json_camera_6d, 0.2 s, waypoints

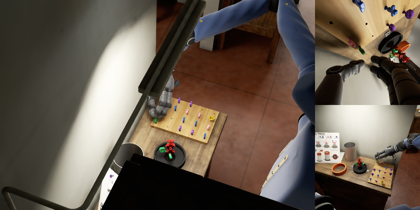R -10 31 2018, -27 96 8, 55 22 -80, 14, tips 0 -19 177, 15 18 178, -15 17 178. Camera 1655, 2 -63 -78
{"arm": {"position": [-0.010, 0.031, 2.018], "rotation": [0.789, 0.178, 0.588, 0.550, 0.222, -0.805], "gripper": 0.014, "thumb": [0.000, -0.019, 0.177], "index": [0.015, 0.018, 0.178], "middle": [-0.015, 0.017, 0.178]}}

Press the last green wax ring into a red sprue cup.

{"arm": {"position": [-0.010, 0.035, 2.025], "rotation": [0.790, 0.180, 0.586, 0.547, 0.227, -0.806], "gripper": 0.014, "thumb": [0.000, -0.018, 0.177], "index": [0.015, 0.018, 0.178], "middle": [-0.015, 0.017, 0.178]}}
